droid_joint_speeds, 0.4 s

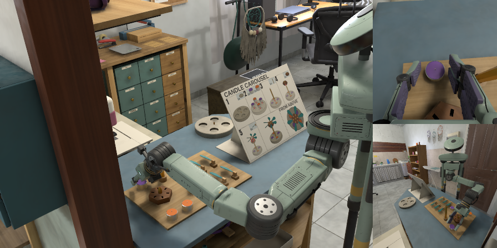R joints -70 83 78 98 88 59 12, 850 100 51, 56 -41 -72, -60 -80 0, 50. Torso joints 613. Base. Camera 271 1162 883, 31 -83 -46, -95 -31 -7

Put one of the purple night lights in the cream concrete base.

[0.00, 0.00, 0.02, 0.00, 0.02, -0.01, 0.00, 0.80, 0.000, 0.000, 0.000, 0.000]
